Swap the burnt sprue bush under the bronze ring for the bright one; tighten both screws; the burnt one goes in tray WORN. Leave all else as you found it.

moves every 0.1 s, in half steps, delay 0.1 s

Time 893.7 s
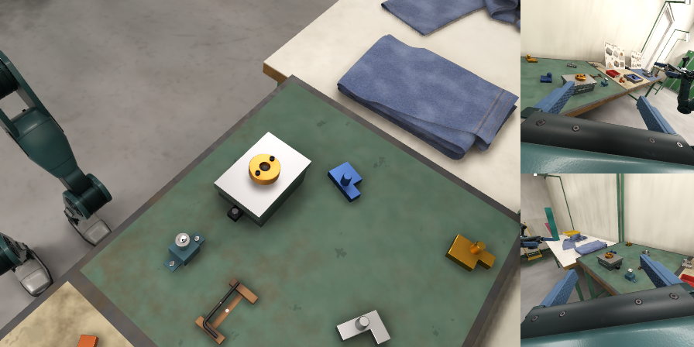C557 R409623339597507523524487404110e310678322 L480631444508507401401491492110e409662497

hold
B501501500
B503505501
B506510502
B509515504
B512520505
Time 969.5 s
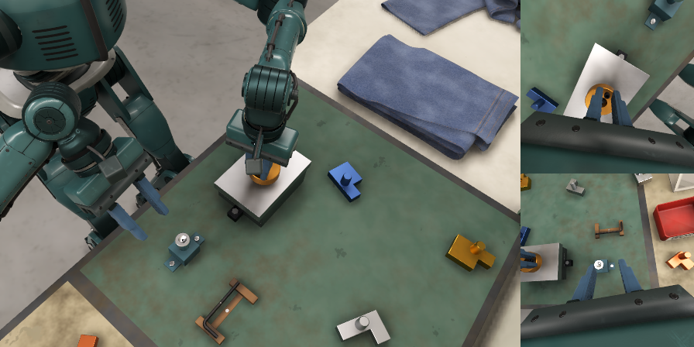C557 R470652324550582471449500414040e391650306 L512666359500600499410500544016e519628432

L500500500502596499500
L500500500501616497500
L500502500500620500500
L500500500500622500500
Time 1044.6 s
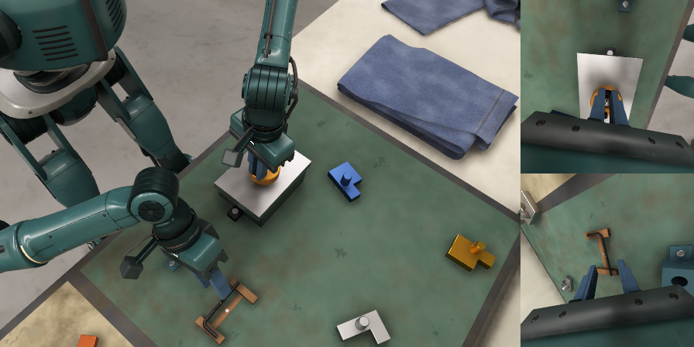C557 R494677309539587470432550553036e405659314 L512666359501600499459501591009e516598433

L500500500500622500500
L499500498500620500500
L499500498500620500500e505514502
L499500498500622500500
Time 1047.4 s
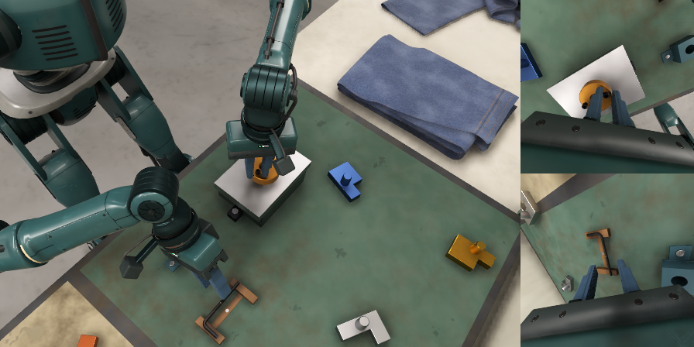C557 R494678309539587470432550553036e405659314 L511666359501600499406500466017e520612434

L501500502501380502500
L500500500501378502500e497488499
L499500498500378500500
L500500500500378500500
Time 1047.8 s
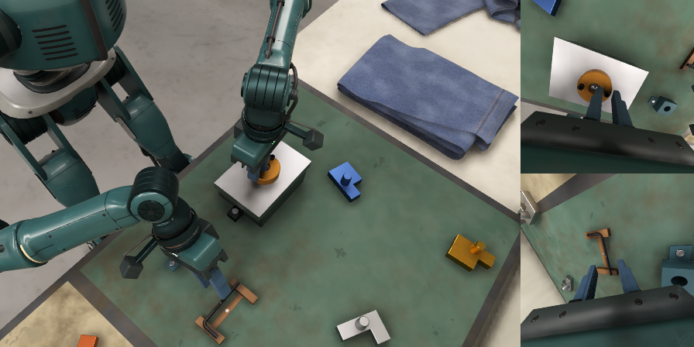C557 R494678309539587470432550553036e405659314 L511666359500600499479499402017e519610434

L500500500498378501500e499490503
L500500500498380501500
L500500500500380500500e496486497
L500500500501378502500
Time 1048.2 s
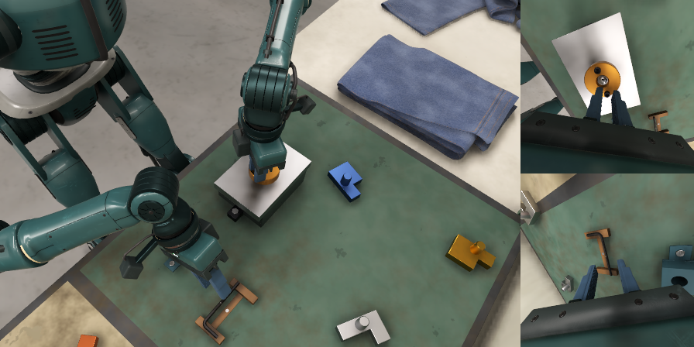C557 R494677309539587470432550553036e405659314 L511666359501600499563498422017e519608434

L500500500499378503500e497488499
L501500502498380501500
L500500500500378500500
L500500500501380502500e495488496
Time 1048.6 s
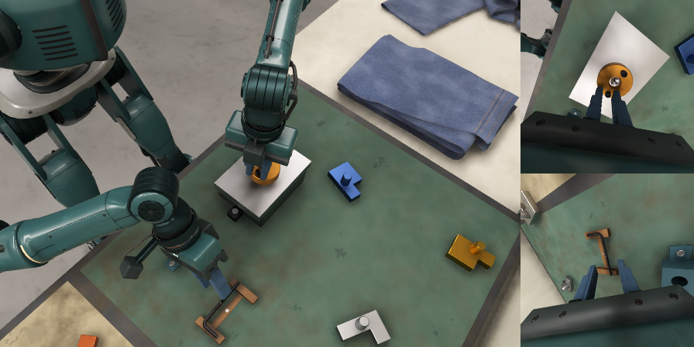C557 R494677309539587470432550553036e405659314 L511666359501600499600499501017e519606434

L500500500501380502500
L500500500500380500500e496484500
L500500500498380501500
L500500500498378501500e496484500
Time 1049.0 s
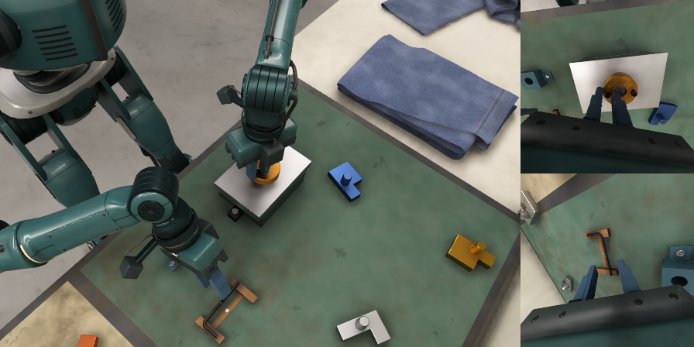C557 R494677309540587470432550553036e405659314 L512666359501600499570500571017e518603434

L501500502500378500500
L500500500500378500500e492480498
L500500500498380501500
L500500500498378501500
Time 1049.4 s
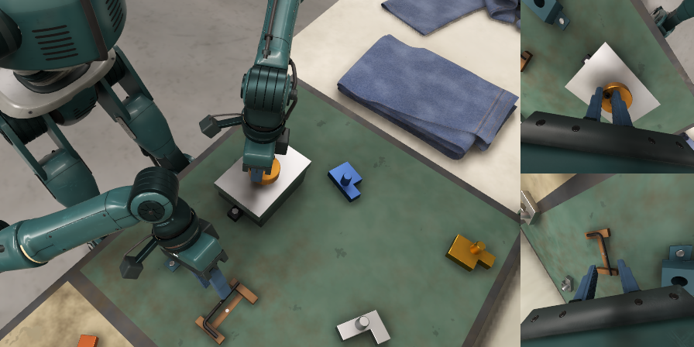C557 R494677309539587470432550553036e405659314 L511666359501600499477502597017e516599433

L500500500501378502500e492482498
L500500500501378502500
L500500500500386500483
L500500500500428500500e493486499
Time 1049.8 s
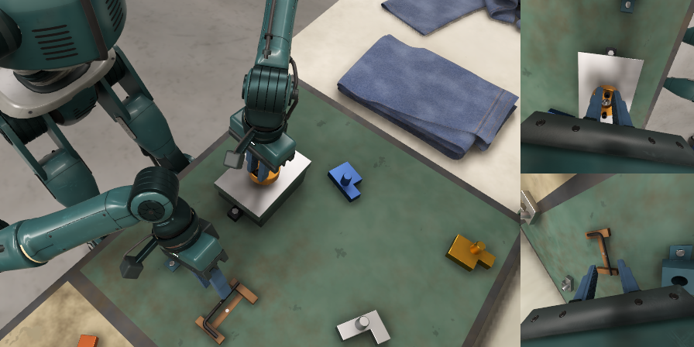C557 R494677309540587470432550553036e405659314 L511666359500600499415501553017e515596433

hold
hold
hold
hold
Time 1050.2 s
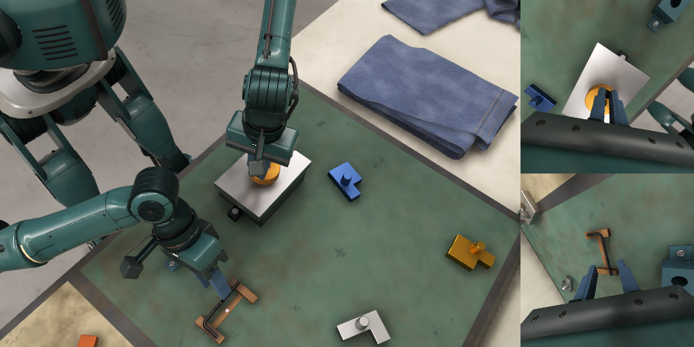C557 R494678309539587470432550553036e405659314 L512666359500600499406501534009e514595432

L498500501500550500500
L498500501500600500500
L498500501500618500500e507514505
L500498500500622500500
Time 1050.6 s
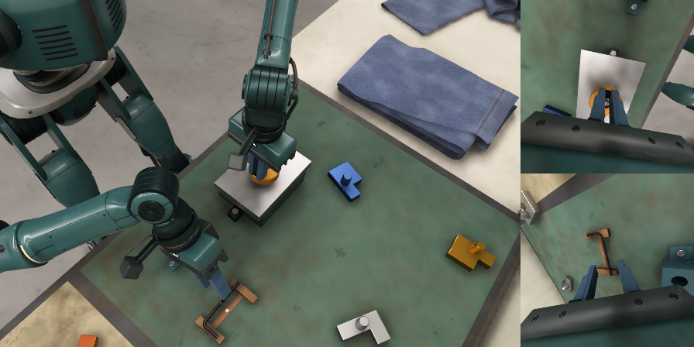C557 R495678309539587470432550553036e405659314 L512666359500600499440501580009e516597433

L499498498500622500500
L499498498500620500500e506516503
L499498498500620500500
L499498498499622498500
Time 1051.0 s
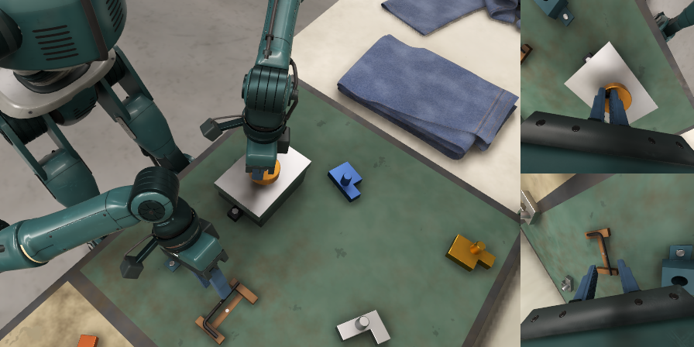C557 R494677309539587470432550553036e405659314 L512666359500600499525501597009e517601433

L499498498499620498500e505514502
L499498498500620500500
L499498498500622500500e503510501
L499498498500622500500
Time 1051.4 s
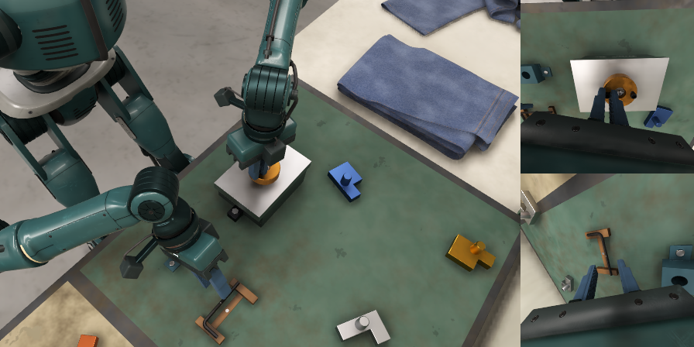C557 R495678309539587470432550553036e405659314 L512666359500600499591500541009e518604434

L499498498499622498500
L499498498499620498500e503508501
L498498497500620500500
L498498497500622500500
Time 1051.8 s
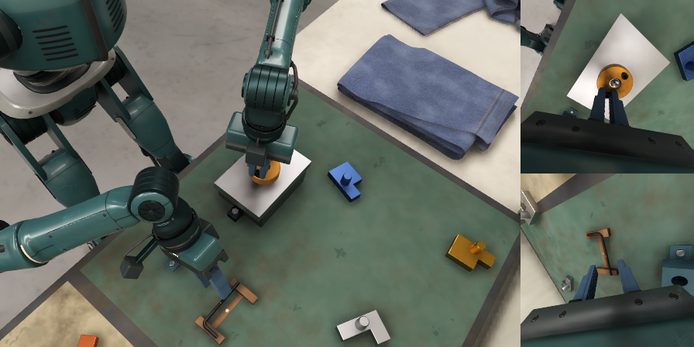C557 R495677309539587470432550553036e405659314 L512666359500600499589499455009e519607434

L498498497499622498500e502508499
L498498497499620498500
L496496497499620498500
L496496497500622500500e501506502
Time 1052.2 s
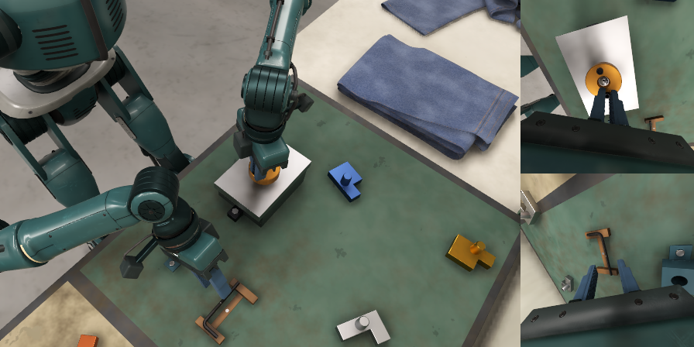C557 R495678309539587470432550553036e405659314 L512666359501600499520499402009e520610434

L497496499500622500500
L497496499500622500500e501502502
L497496499500622500500
R498500501 L496496497500622500500
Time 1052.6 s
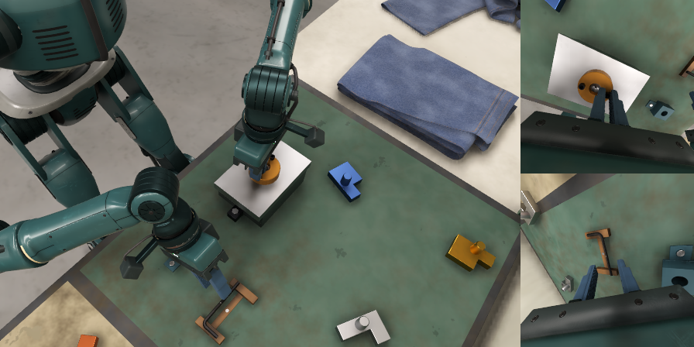C557 R495677309539587470432550553036e405659314 L512666359501600499436500423009e520611434

L497496499500622500500e501506502
L497496499500612500510
L497496499500570500508
L499496498500526500500
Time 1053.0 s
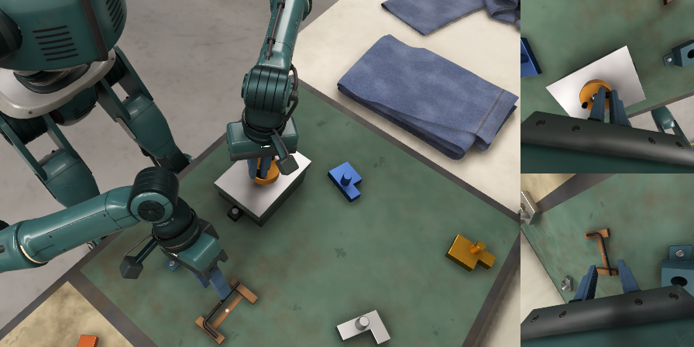C557 R494677309540587470432550553036e405659314 L511666359500600499401500489017e520612434

hold
L500502500500492500500
L500502500498450501500
L500502500498404501500e500490504
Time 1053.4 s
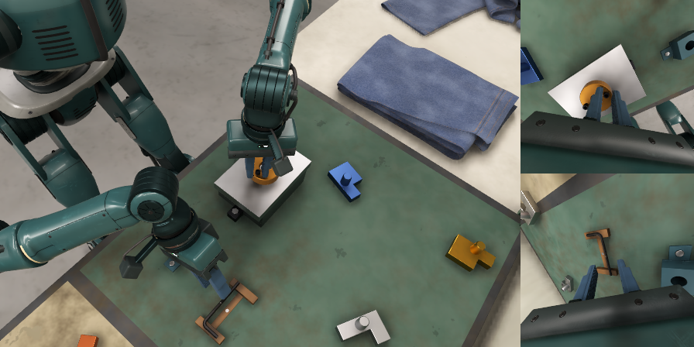C557 R494678309539587470432550553036e405659314 L512666359500600498406500466017e520612434

L500500500500382500500
L500498500501380502500
L500500500500380500500e498492501
L501500502500378500500
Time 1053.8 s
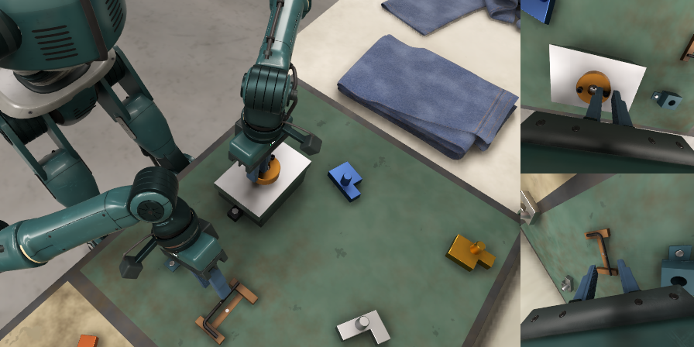C557 R494678309539587470432550553036e405659314 L512666359501600499457499410017e520610434

L500500500498378501500e498486501
L500500500499378503500
L501500502501380502500
L500500500500380500500e498492501
